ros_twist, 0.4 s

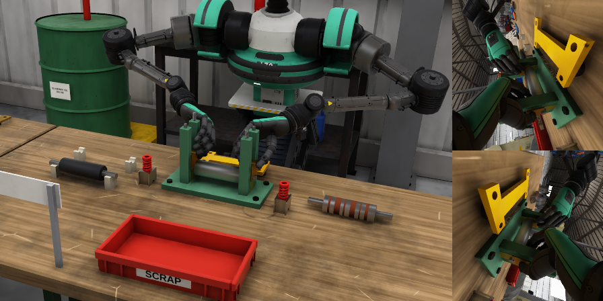R 526 -79 81, 87 3 -50, -2 100 2, 29, tips 16 26 124, 20 69 125, 5 70 126, -12 64 122, -27 66 109. L 526 80 83, 83 -2 -55, -3 100 -9, 28, tips 14 -25 124, 23 -69 126, 4 -69 126, -12 -63 122, -28 -63 109. Base. Camera 1677 408 637, -87 -30 -40, -34 94 3

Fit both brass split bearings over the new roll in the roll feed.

right_twist: {linear: {x: 0.000, y: 0.001, z: 0.136}, angular: {x: 0.00, y: 0.00, z: 0.00}}
right_gripper: {position: 0.050}
right_thumb: {thumb_x: 0.000, thumb_y: -0.030, thumb_z: 0.000}
right_index: {index_x: 0.002, index_y: 0.030, index_z: 0.000}
right_middle: {middle_x: -0.002, middle_y: 0.022, middle_z: 0.000}
right_ring: {ring_x: 0.000, ring_y: 0.033, ring_z: 0.000}
right_little: {little_x: 0.000, little_y: 0.033, little_z: 0.000}
left_twist: {linear: {x: 0.001, y: 0.001, z: 0.130}, angular: {x: 0.00, y: 0.00, z: 0.00}}
left_gripper: {position: 0.050}
left_thumb: {thumb_x: 0.002, thumb_y: 0.034, thumb_z: 0.001}
left_index: {index_x: -0.003, index_y: -0.026, index_z: 0.000}
left_middle: {middle_x: 0.000, middle_y: -0.027, middle_z: 0.001}
left_ring: {ring_x: 0.000, ring_y: -0.036, ring_z: 0.000}
left_little: {little_x: 0.001, little_y: -0.037, little_z: 0.000}
cmd_vel: {linear: {x: 0.000, y: 0.000}, angular: {z: 0.000}}
